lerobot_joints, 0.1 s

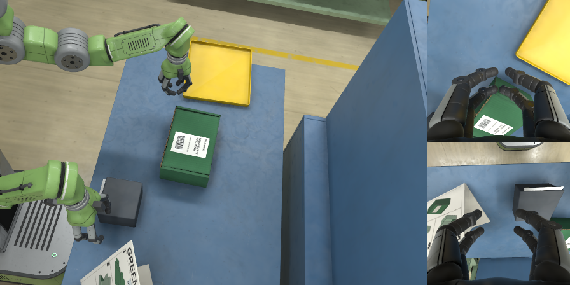R joints 2 -31 62 100 105 165 13, 419 -205 990, 21 0 -98, 0 100 0, 58, tips 18 -37 147, 18 37 146, -18 37 147, -18 -37 147. L joints 16 2 60 46 130 137 -39, 540 319 928, 1 -2 -100, 89 47 0, 11, tips 19 18 144, 18 -9 143, -18 -8 142, -18 9 142. Torso joints 751. Base. Camera 620 -554 2064, 6 52 -85, 98 11 13
{"right_j1.pos": 1.6, "right_j2.pos": -31.3, "right_j3.pos": 61.6, "right_j4.pos": 100.0, "right_j5.pos": 105.3, "right_j6.pos": 165.0, "right_j7.pos": 13.2, "right_grip.pos": 46, "right_thumb_x.pos": 18.4, "right_thumb_y.pos": -36.7, "right_thumb_z.pos": 147.0, "right_index_x.pos": 18.4, "right_index_y.pos": 37.0, "right_index_z.pos": 146.2, "right_middle_x.pos": -18.4, "right_middle_y.pos": 36.7, "right_middle_z.pos": 146.9, "right_ring_x.pos": -18.4, "right_ring_y.pos": -36.7, "right_ring_z.pos": 146.6, "left_j1.pos": 15.5, "left_j2.pos": 1.9, "left_j3.pos": 59.9, "left_j4.pos": 45.9, "left_j5.pos": 129.9, "left_j6.pos": 136.7, "left_j7.pos": -39.0, "left_grip.pos": 9, "left_thumb_x.pos": 18.5, "left_thumb_y.pos": 18.1, "left_thumb_z.pos": 143.8, "left_index_x.pos": 18.4, "left_index_y.pos": -8.8, "left_index_z.pos": 142.6, "left_middle_x.pos": -18.4, "left_middle_y.pos": -8.3, "left_middle_z.pos": 142.5, "left_ring_x.pos": -18.4, "left_ring_y.pos": 8.6, "left_ring_z.pos": 142.3, "t1.pos": 751.2, "forward.pos": 0.0, "left.pos": 0.0, "turn_left.pos": 0.0}

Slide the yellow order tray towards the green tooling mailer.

{"right_j1.pos": 1.6, "right_j2.pos": -31.3, "right_j3.pos": 61.6, "right_j4.pos": 99.9, "right_j5.pos": 105.2, "right_j6.pos": 165.0, "right_j7.pos": 13.2, "right_grip.pos": 46, "right_thumb_x.pos": 18.3, "right_thumb_y.pos": -37.5, "right_thumb_z.pos": 146.4, "right_index_x.pos": 18.4, "right_index_y.pos": 37.1, "right_index_z.pos": 146.2, "right_middle_x.pos": -18.4, "right_middle_y.pos": 36.9, "right_middle_z.pos": 146.2, "right_ring_x.pos": -18.4, "right_ring_y.pos": -36.8, "right_ring_z.pos": 146.6, "left_j1.pos": 20.8, "left_j2.pos": 10.0, "left_j3.pos": 55.5, "left_j4.pos": 39.6, "left_j5.pos": 132.5, "left_j6.pos": 132.0, "left_j7.pos": -49.4, "left_grip.pos": 4, "left_thumb_x.pos": 18.5, "left_thumb_y.pos": 16.1, "left_thumb_z.pos": 143.9, "left_index_x.pos": 18.4, "left_index_y.pos": -11.2, "left_index_z.pos": 143.8, "left_middle_x.pos": -18.4, "left_middle_y.pos": -11.3, "left_middle_z.pos": 143.3, "left_ring_x.pos": -18.4, "left_ring_y.pos": 10.8, "left_ring_z.pos": 143.5, "t1.pos": 751.2, "forward.pos": 0.0, "left.pos": -0.1, "turn_left.pos": 0.0}
